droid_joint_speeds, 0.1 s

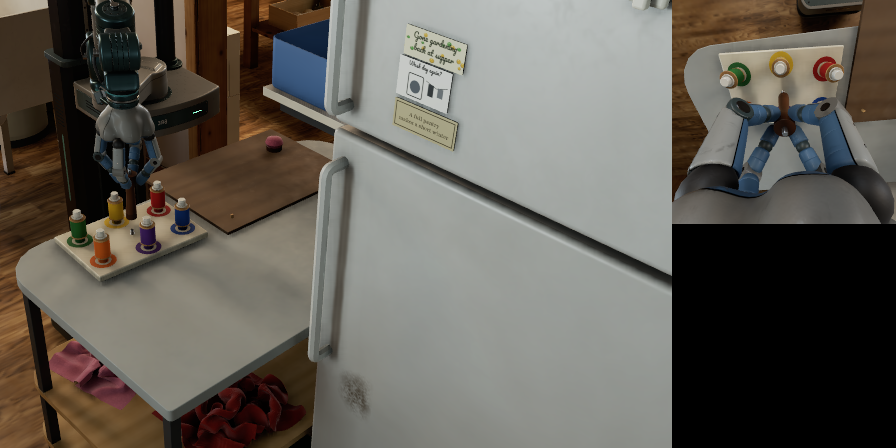R joints 54 -26 26 80 0 74 -69, 537 -342 155, 0 0 -100, 76 65 0, 22, tips 0 -20 156, 21 0 157, 0 22 157, -21 0 157. Torso joints 530. Camera 1808 -1103 988, -57 62 -54, 70 71 7

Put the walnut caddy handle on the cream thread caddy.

[0.01, 0.00, 0.05, 0.07, -0.01, -0.12, 0.00, 0.95, 0.000, 0.000, 0.000, 0.000, 0.000, 0.000, 0.000, 0.000, 0.000, 0.000, 0.000, 0.000, 0.000]
